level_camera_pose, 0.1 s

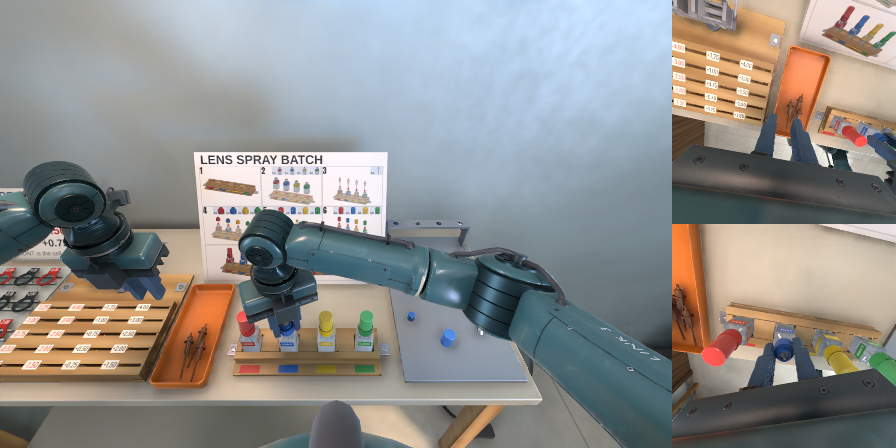R -88 475 286, 0 100 -1, 92 0 39, 25. L -308 400 303, 0 99 11, 100 0 2, 20. Base. Head 0 40. Camera 1362, 0 64 76, 100 0 0
R478619321500600499592500539025 L423600326500599511600500502020 B500500500 E500500

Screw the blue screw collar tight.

R478619321501600498600499496016 E499500
